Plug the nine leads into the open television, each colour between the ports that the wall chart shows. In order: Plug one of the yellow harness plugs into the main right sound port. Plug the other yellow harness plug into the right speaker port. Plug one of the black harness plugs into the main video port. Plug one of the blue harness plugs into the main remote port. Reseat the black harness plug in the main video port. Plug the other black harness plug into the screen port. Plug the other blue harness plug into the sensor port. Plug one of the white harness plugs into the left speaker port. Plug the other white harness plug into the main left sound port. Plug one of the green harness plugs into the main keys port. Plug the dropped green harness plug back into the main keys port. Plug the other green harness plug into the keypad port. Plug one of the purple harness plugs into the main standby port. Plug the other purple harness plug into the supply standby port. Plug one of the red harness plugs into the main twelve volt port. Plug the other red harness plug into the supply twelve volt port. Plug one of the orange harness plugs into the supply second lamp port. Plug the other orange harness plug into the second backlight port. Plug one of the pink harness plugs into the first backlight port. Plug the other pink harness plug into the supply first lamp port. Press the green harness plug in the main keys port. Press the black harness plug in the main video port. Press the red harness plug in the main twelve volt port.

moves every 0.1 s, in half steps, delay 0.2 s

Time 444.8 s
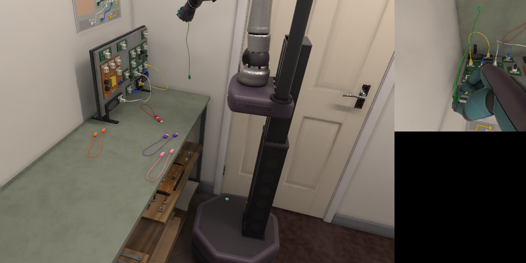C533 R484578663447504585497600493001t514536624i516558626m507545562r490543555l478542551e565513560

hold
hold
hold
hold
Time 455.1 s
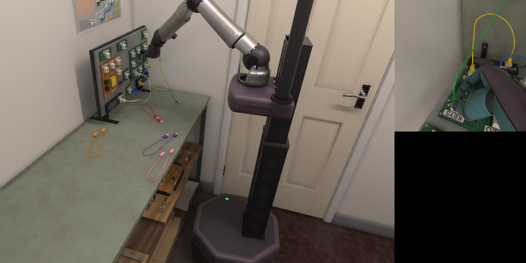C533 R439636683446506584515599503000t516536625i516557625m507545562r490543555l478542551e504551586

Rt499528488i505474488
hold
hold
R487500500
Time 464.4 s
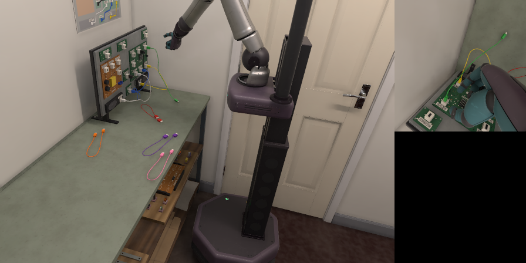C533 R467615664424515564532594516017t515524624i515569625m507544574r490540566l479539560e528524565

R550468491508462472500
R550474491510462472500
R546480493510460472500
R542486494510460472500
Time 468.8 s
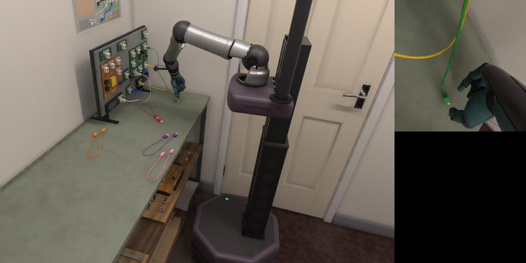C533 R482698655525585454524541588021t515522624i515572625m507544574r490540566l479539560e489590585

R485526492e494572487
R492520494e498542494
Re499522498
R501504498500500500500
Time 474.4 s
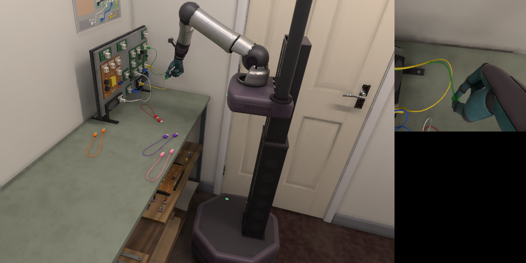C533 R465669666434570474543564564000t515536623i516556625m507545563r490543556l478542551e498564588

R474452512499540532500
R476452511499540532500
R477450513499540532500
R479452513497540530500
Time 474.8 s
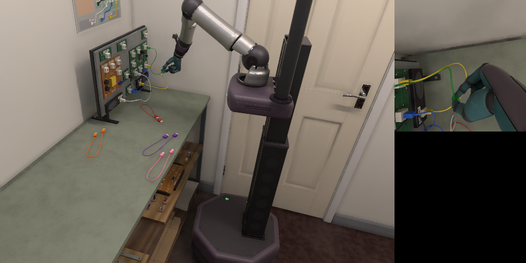C533 R460661669418557490543572554000t515536623i516556625m507545563r490543556l478542551e500559587

R481452514497540530500
R483454513497542530500
R485452513497542530500
R487452512494542529500t503510498
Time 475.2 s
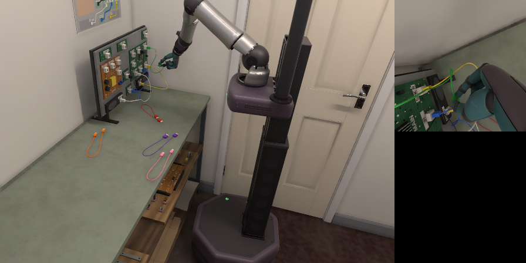C533 R456653672410542509542580544000t515536623i516556625m507545563r490543556l478542551e503554586

R489452514494542529500
R489454514494542529500
R491454513493542527500
R491454513492542528500
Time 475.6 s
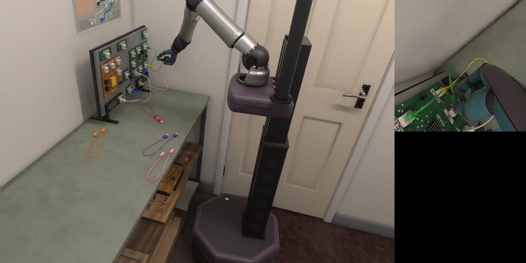C533 R453645675409528530537587532000t516536624i516556625m507545563r490543556l478542551e504550583

R493454512492542528500
R493456512492542528500
R495458510490542528500
R492458509489542526500
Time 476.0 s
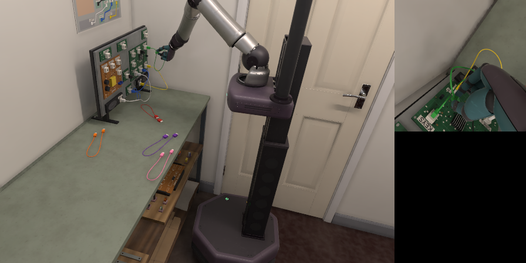C533 R452638678415516550529594519000t516536624i516556625m507545563r490543556l478542551e506547580

R492456509489542526500
R492458509489542526500
R492458509487542527500
R488460508487542527500
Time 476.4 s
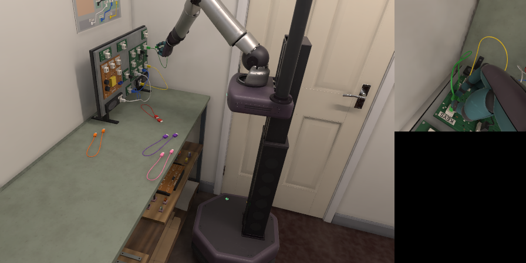C533 R451631681427508568518598508000t516536624i516556625m507545563r490543556l478542551e508543579

R481456508485540527500
R473456508487538525500
R462456513489530518500
R454460514493520511500
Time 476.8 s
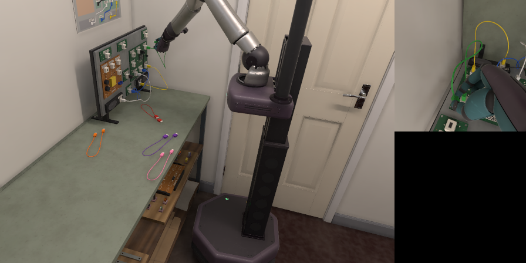C533 R449624683444504582504600498000t516536624i516556625m507545563r490543556l478542551e515539584

R462470511495510506500
hold
hold
hold
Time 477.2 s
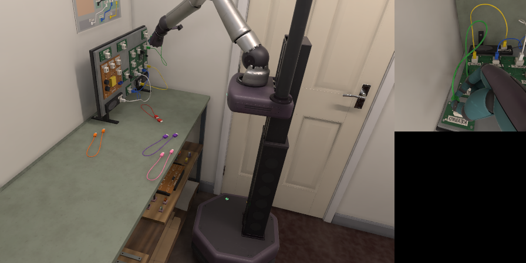C533 R443619685451505587499600494000t516536624i516556625m507545563r490543556l478542551e520539592

hold
hold
R498498499504498493500
R493498498509498487500
R487496500509498487500
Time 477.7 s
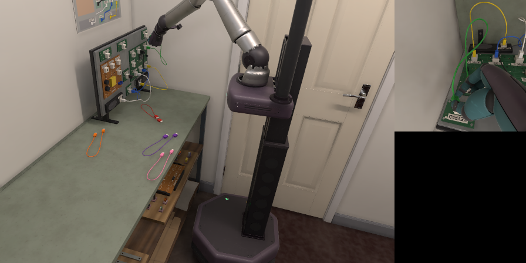C533 R442619685451504587499600494000t516536624i516556625m507545563r490543556l478542551e520539592

R487498500
R488496502
R492498500
R494498502
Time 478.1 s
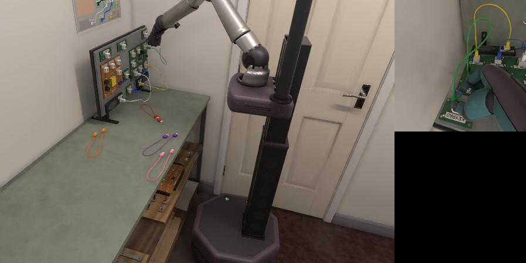C533 R440619685450504587505600498000t516536624i516556625m507545563r490543556l478542551e518541592

R492498502t501513495i502486495
R489498503501500498500t501516494i503483493
R487498504503500495500t501518493i503481492
R484496503t501520492i504478490
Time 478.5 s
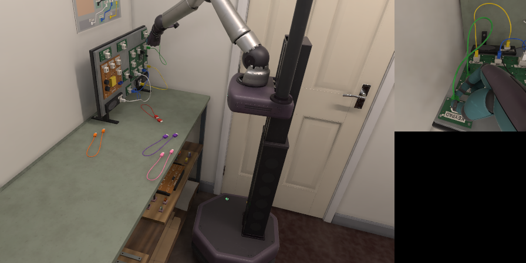C533 R439619685451504587506600498000t517537624i516556625m507545563r490543556l478542551e518542593

R482496503503498495500t501522491i504476489
R478494504503498495500t501523490i505475488
R477494507503498495500
hold
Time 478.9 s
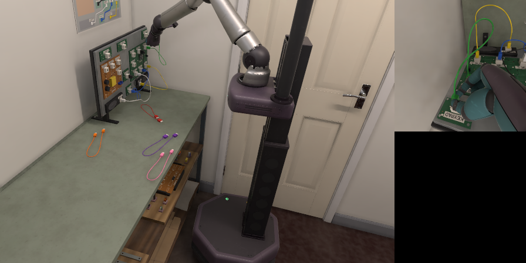C533 R439619685451505587509600499000t518538623i516556625m507545563r490543556l478542551e517543593

hold
hold
hold
hold
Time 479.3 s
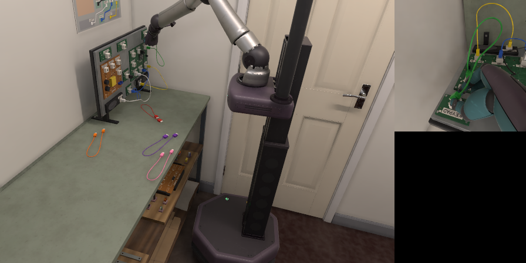C533 R436619686451505587511599500000t520538623i516556625m507545563r490543556l478542551e516544594

hold
R498498501
R502498499
R508498498
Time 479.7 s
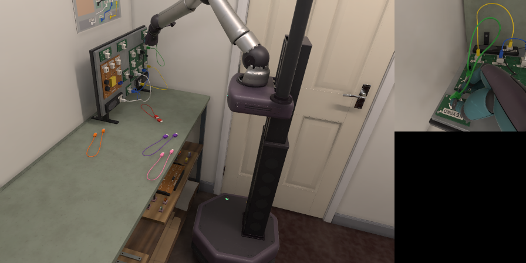C533 R436619686451505587511599500000t520538623i516556625m507545563r490543556l478542551e516544594

R515498495
R527498492
R536498489t498517493i503481492m500500499
R531498491t497509497i502488496
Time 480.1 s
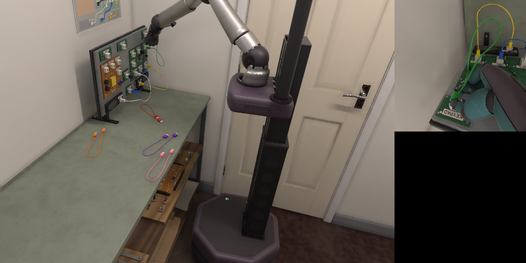C533 R438619685451505587510599500000t519538623i516556625m507545563r490543556l478542551e517542593

R519498494
hold
Rt499510497
hold
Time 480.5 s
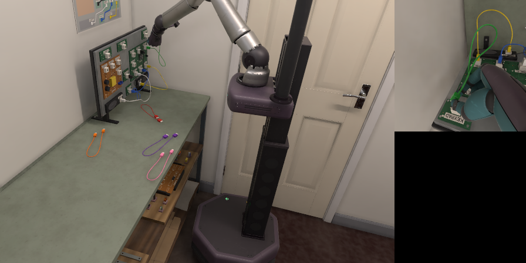C533 R441619684451505587510599500000t517537624i516557625m507545562r490543556l478542551e518540591

hold
R522510491497502503500
R544526485492504507500t500512496
R567538478481510514500
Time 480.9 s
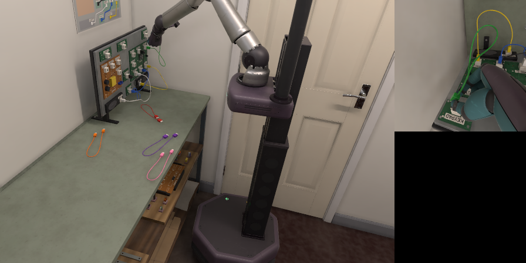C533 R442619684451505587510599500000t517536624i516556625m507545562r490543556l478542551e518540591

R580546474473516521500
R582548473466522527500
R582550475465524529500
R574550476465526529500
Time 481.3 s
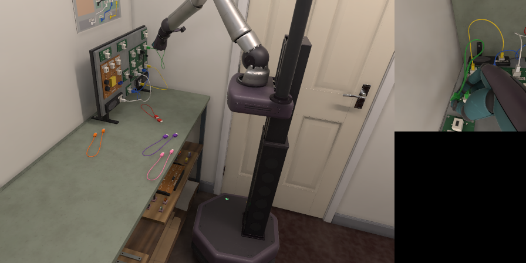C533 R453626681456512589500599487000t517536624i516556625m507545562r490543556l478542551e522536590

R570550477467526529500t501511496i502489496
R564550477469528528500
R563550479468530526500
R557550481470532526500
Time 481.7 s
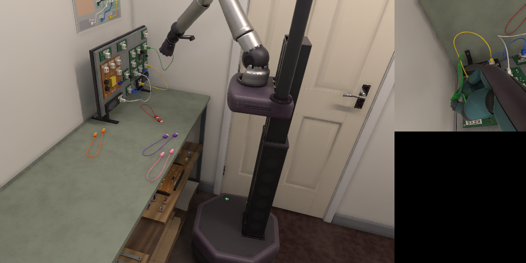C533 R465635677467522592481593470000t518537624i516556625m507545562r490543556l478542551e526534591

R556550483471532528500
R549552483473534527500
R547552484473534527500
R544552485475536528500
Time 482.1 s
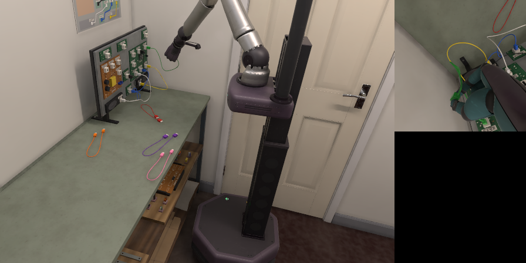C533 R474644674479534592461583461000t518537624i516556625m507545562r490543556l478542551e529534594

R542552486477536528500
R538552487479538527500
R534554488479538527500
R531554491481538529500t502511496
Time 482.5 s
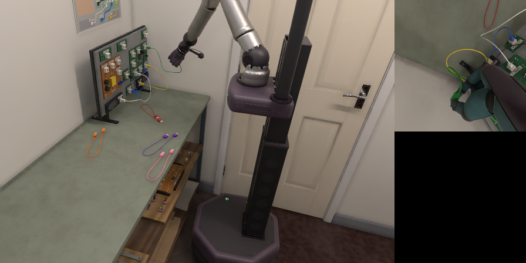C533 R481653672492544590441570460000t518537624i516556625m507545562r490543556l478542551e527536596

R529556491481538529500
R524556491486540529500
R519556492486540529500
R517558493490540530500
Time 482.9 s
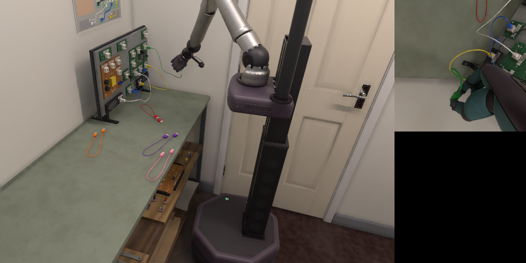C533 R486663671503553585423555469000t519537624i516556625m507545562r490543556l478542551e523541598

R515560495490540530500
R511562495492540529500
R507562496495540531500e464556519
R503564497497540532500e462562520
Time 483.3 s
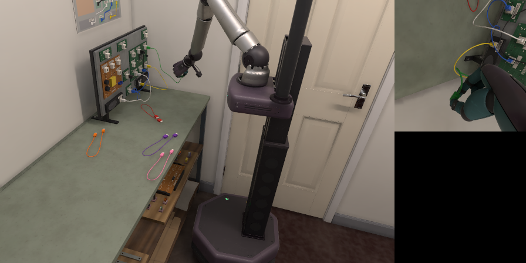C533 R488673669513559580410540485000t520537624i516556625m507545562r490543556l478542551e517548600

R501566498500538534500e463568522
R498568499502538535500
R492570500505536536500
R488572502507534538500t499512496i502487495
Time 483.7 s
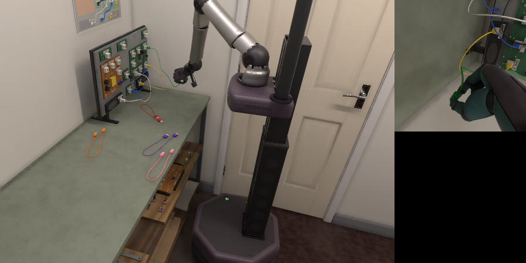C533 R489684669519563575403522505000t520537624i516556625m507545562r490543556l478542551e511559604

R488576502507532538500t499511497i502488496
R494576500507526531500
R503572497506518521500t500512496i502487495
R507558496t500511496i502488495
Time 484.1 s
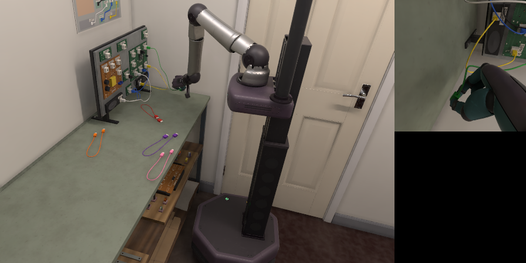C533 R487696670519565574403502524000t519537624i516557626m507545562r490543556l478542551e505574607

R505542496502504506500t500508497i502491497
R501524498t500503499i501497499
R501514498t500499500i500501500
Rt500497500i499503500
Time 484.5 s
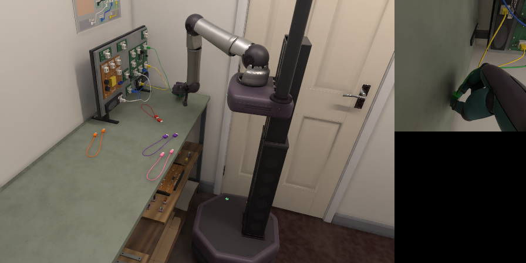C533 R487704669519564574404497528000t519537624i516557626m507545562r490543556l478542551e504583608

Rt502494501i499504500
Rt501486501i499512499m500499505r500498504l500498504
R504502501t500484501i499512499m500499504r500499504l500499503
Rt500483501i500507500m500499508r500498507l501498506
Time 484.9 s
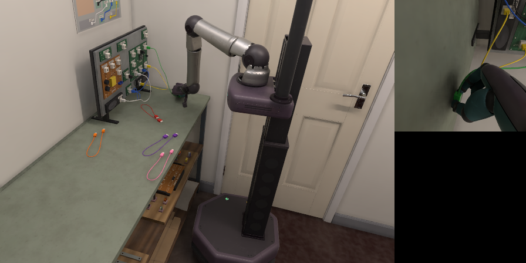C533 R487704669519564574404496528004t516534623i515563626m507545563r490543556l478541551e503583608

Rt501486500i500501500m499500506l500500503
Rm499500506r500500504l500500503
Rt502494500m500499503r500500502l500500502
Rt503497501i500499500m500500502r500500502
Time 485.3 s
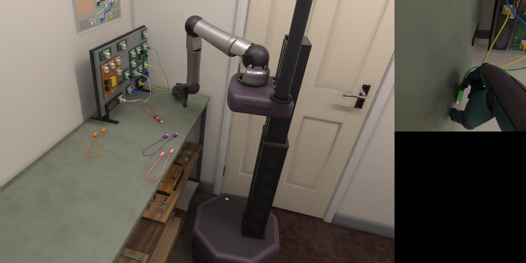C533 R487705669519564574404496528023t514519624i515570625m506544571r490541563l478540557e504583609

Rt503499501m500500502
R502498499t503501501r500500502l501500501
R502496499t504502501
R502486499t504503501
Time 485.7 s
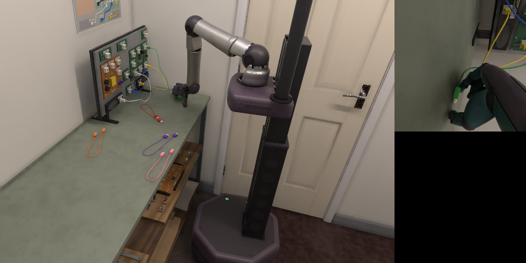C533 R487705669519564574404497528024t514518624i515570625m506543574r490541565l478540558e504583609

R502474499t504504501l500499501
R501462498490498503500t503504500
R501456496483498505500t499505499
R501454496475500507500t498503499e549428523
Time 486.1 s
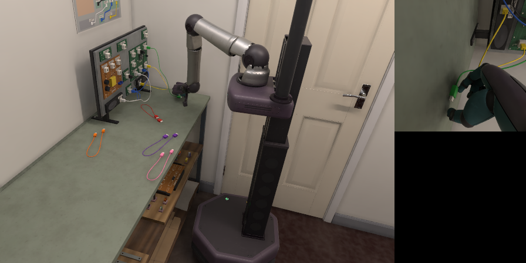C533 R487702669519565573404497528020t518521625i515569625m506543574r490541566l479539560e504580608

R501456496473500508500e556432527
R501468498479500506500e544450520
Rt499500500
hold
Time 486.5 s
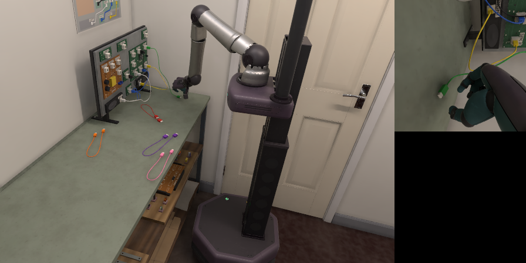C533 R487695668516575564404497528017t516524624i515569625m506543574r490541566l479539560e512569612

hold
hold
hold
hold
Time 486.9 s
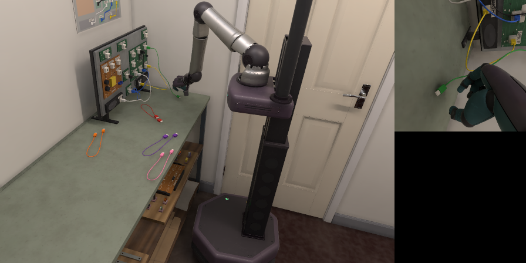C533 R487695668516577562404497528017t515524624i515569625m506543574r490541566l479539560e513568612

hold
hold
hold
hold
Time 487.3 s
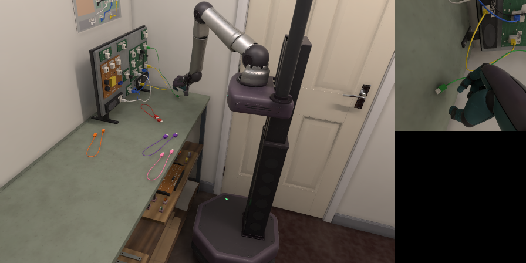C533 R487695668515577562404497528017t515524624i515569625m506543574r490541566l479539560e513568612

hold
hold
hold
hold
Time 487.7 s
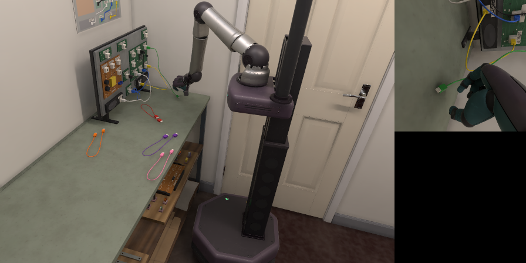C533 R487695668515577562404497528017t515524624i515569625m506543574r490541566l479539560e513568612

hold
hold
hold
hold
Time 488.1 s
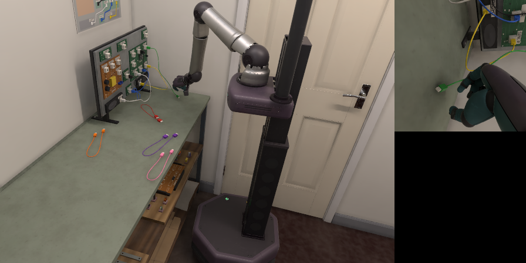C533 R487695668515577562404497528017t515524624i515569625m506543574r490541566l479539560e513568612

hold
hold
hold
hold
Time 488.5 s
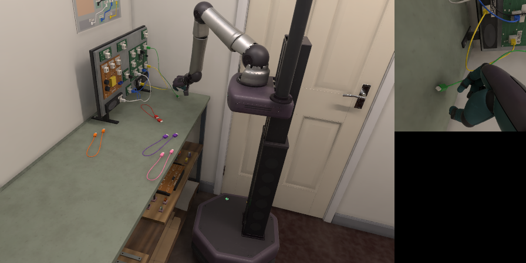C533 R487695668516577562404497528017t515524624i515569625m506543574r490541566l479539560e513568612

hold
hold
hold
hold
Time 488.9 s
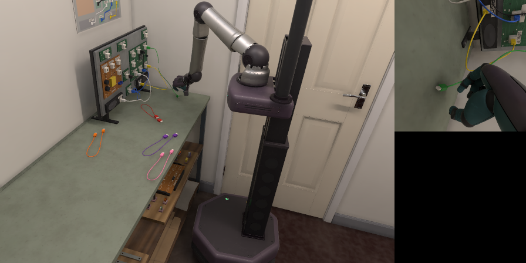C533 R487695668515577562404497528017t515524624i515569625m506543574r490541566l479539560e513568612

hold
hold
hold
hold
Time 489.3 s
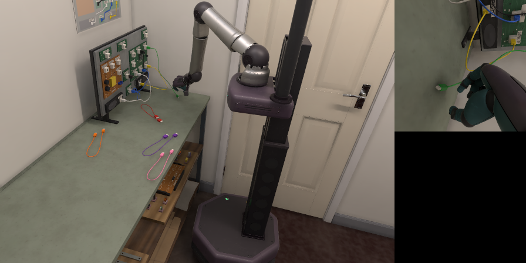C533 R487695668515577562404497528017t515524624i515569625m506543574r490541566l479539560e513568612

hold
hold
hold
hold
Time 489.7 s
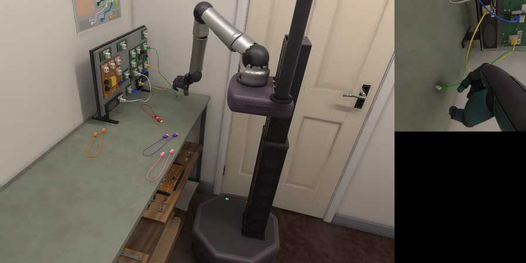C533 R487695668516577562404497528017t515524624i515569625m506543574r490541566l479539560e513568612

hold
hold
hold
hold
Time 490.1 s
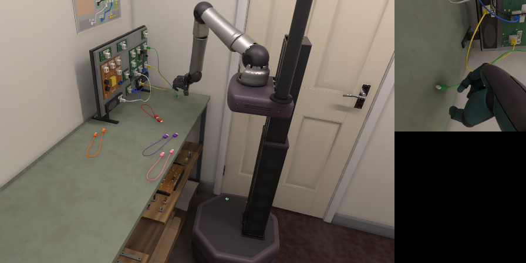C533 R487695668515577562404497528017t515524624i515569625m506543574r490541566l479539560e513568612

hold
hold
hold
hold
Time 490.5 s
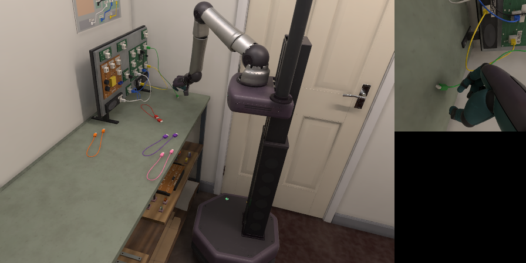C533 R487695668515577562404497528017t515524624i515569625m506543574r490541566l479539560e513568612

R511490495499508504500t500499500i500501500
R522484491498516507500
R536480487498528513500
R542480487496538516500
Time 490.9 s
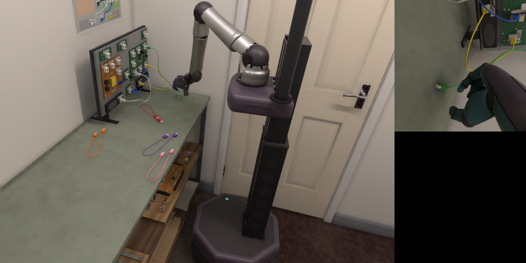C533 R488694668516577562405495531018t515524624i515570625m506543574r490541566l479539560e513567612

R546484486495544518500
R546486486495546518500
R546490486496546520500
R544490487496546520500
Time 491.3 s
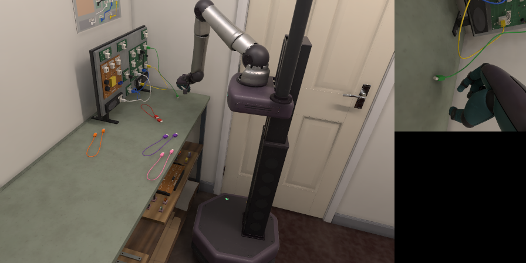C533 R495691665522580555415488551019t515523624i515571625m506543574r490541566l479539560e514565611

R545492489496546520500
R545492489495546518500e509492503
R543494489495546518500e509492503
R542494487495546518500e512492505
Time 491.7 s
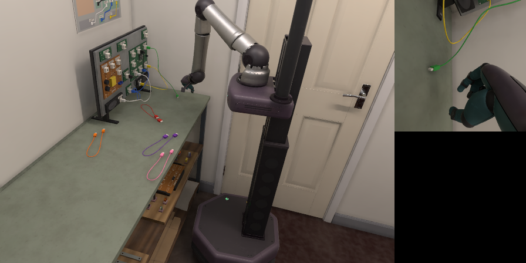C533 R502690663526584547433481571019t515523624i515571625m506543574r490541566l479539560e515563611

R539494490497546518500e510492505
R539494490496546520500
R537494491496546520500
R534496490496546520500
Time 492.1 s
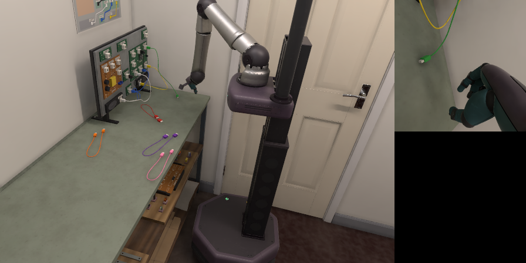C533 R508690661527588538455477586019t515523624i515571625m506543574r490541566l479539560e517562612

R531496491495546518500
R531498493495548518500
R527498494495548518500
R524498495495546518500
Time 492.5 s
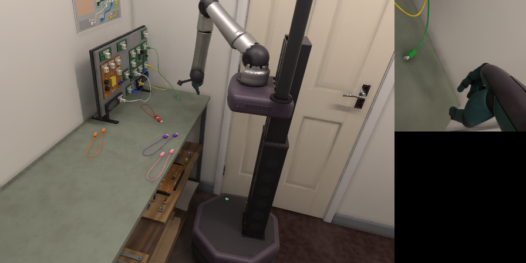C533 R514689660526592528482476595019t515523624i515571625m506543574r490541566l479539560e519561613

R519498494496546520500
R515498495496546520500
R511500497496546520500
R506500500495546518500
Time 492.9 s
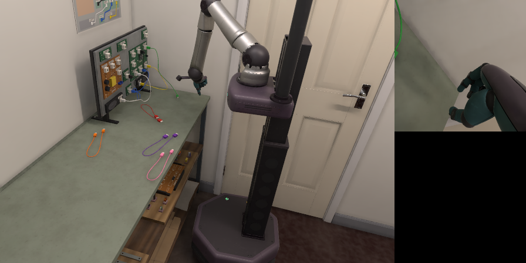C533 R517689659522596520510478597019t515523624i515571625m506543574r490541566l479539560e521559614

R498502501495546518500e522502517
R490502503495546518500
R481504506496546520500
R467506510496546520500
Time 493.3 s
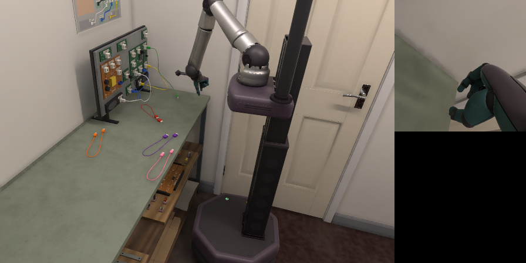C533 R516690659516598512537483591019t515523624i515571625m506543574r490541566l479539560e524560616

R444508517494546521500
R423508521495544518500
R398510528496534516500
R382510531497524511500
